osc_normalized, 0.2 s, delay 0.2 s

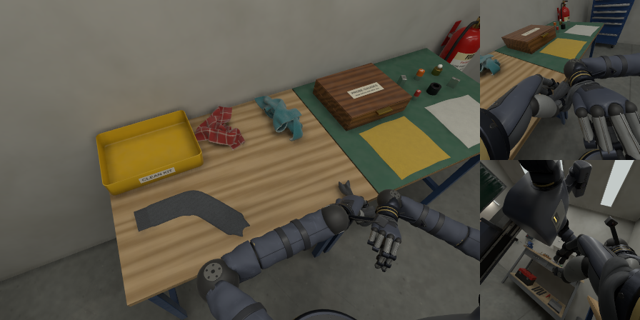R 261 -128 96, -53 73 -43, -24 36 90, 10, tips 15 35 124, 23 59 125, 6 59 125, -10 40 66, -22 39 60. L 386 -171 89, -34 -38 -86, -71 71 -3, 0, tips 24 -55 118, 23 -94 127, 5 -41 122, -10 -43 56, -22 -42 51. Base. Camera 233 301 875, 54 -24 -81, -43 -90 -1

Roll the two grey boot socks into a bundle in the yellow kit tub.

[-0.035, 0.005, -0.085, 0.000, 0.000, 0.000, 0.80, 0.000, 0.000, 0.000, 0.000, 0.000, 0.000, 0.000, 0.000, 0.000, 0.000, 0.000, 0.000, 0.000, 0.000, 0.000, -0.032, 0.000, -0.087, 0.000, 0.000, 0.000, 1.00, 0.000, 0.000, 0.000, 0.000, 0.000, 0.000, 0.000, 0.000, 0.000, 0.000, 0.000, 0.000, 0.000, 0.000, 0.000, 0.000, 0.000, 0.000]
